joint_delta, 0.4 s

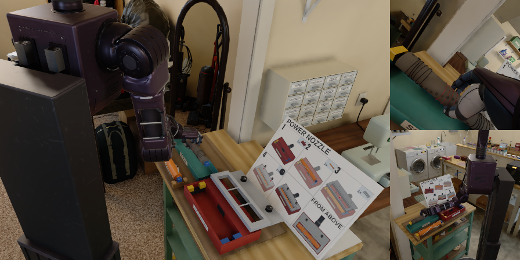R joints 8 1 -26 71 -51 -65 87, 477 -140 93, 21 -20 -96, 70 -65 29, 28, tips 12 19 105, 20 60 105, 5 60 105, -9 36 47, -18 35 43. Torso joints 934. Base. Camera -481 -496 854, 78 29 -56, 37 -93 4

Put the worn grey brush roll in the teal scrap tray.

R514493501461499515516484t503530489i498484495m500487495r500499500l500500500 B500500500
